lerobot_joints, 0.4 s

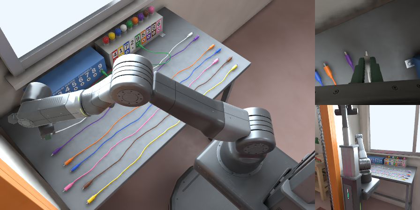R joints -43 63 48 6 60 -33, 612 448 859, 5 16 -99, 96 -29 0, 10. Torso joints 443. Base. Camera -32 518 1847, 38 -38 -84, -71 -71 0
{"j1.pos": -42.7, "j2.pos": 62.9, "j3.pos": 48.5, "j4.pos": 5.7, "j5.pos": 60.2, "j6.pos": -33.2, "grip.pos": 9, "t1.pos": 443.4, "forward.pos": 0.0, "left.pos": 0.0, "turn_left.pos": 0.0}

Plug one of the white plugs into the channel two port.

{"j1.pos": -41.2, "j2.pos": 59.0, "j3.pos": 49.4, "j4.pos": 2.8, "j5.pos": 62.1, "j6.pos": -15.6, "grip.pos": 0, "t1.pos": 443.4, "forward.pos": 0.1, "left.pos": 0.0, "turn_left.pos": 0.0}
